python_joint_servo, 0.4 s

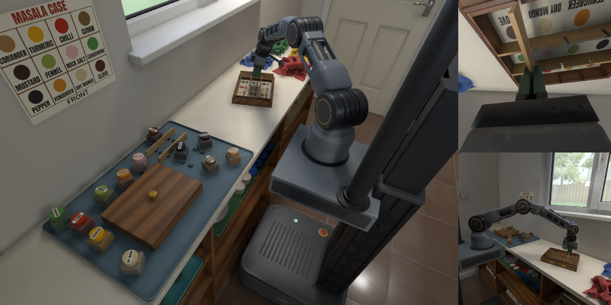R joints 47 61 57 11 59 109, 507 -431 79, 17 6 -98, -32 95 0, 3. Torso joints 541. Base. Camera 46 734 703, 33 -64 -69, -88 -48 2
arm.servo_j([0.817, 1.059, 0.991, 0.192, 1.022, 1.902])
arm.gripper.move(0.003)
torso.move(0.541)
base.move(0.000, 0.000, 0.000)

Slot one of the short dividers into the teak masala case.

arm.servo_j([0.814, 1.083, 0.975, 0.193, 1.015, 1.904])
arm.gripper.move(0.000)
